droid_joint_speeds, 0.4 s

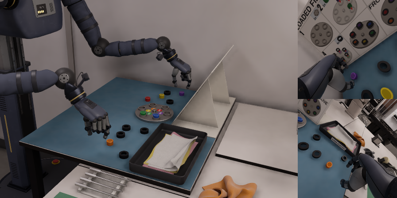R joints 13 43 -33 108 21 -62 38, 503 -251 74, 0 0 -100, 100 5 0, 27, tips 15 18 124, 15 76 126, 6 44 74, -10 41 66, -22 39 60. L joints 22 9 11 78 6 -63 -12, 613 355 55, 0 9 -100, -100 -5 0, 27, tips 15 -17 125, 15 -76 125, 6 -44 74, -10 -40 66, -21 -39 60. Torso joints 770. Base. Camera 1059 -1116 670, -35 84 -41, 92 40 2

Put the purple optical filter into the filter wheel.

[0.00, 0.00, 0.00, 0.00, 0.00, 0.00, 0.00, 0.73, 0.000, 0.000, 0.000, 0.000, 0.000, 0.000, 0.000, 0.000, 0.000, 0.000, 0.000, 0.000, 0.000, 0.000, 0.000, -0.03, 0.17, -0.22, -0.17, 0.14, 0.19, 0.17, 0.72, 0.000, 0.000, 0.000, 0.000, 0.000, 0.000, 0.000, 0.000, 0.000, 0.000, 0.000, 0.000, 0.000, 0.000, 0.000, 0.001, 0.000, 0.000, 0.000]
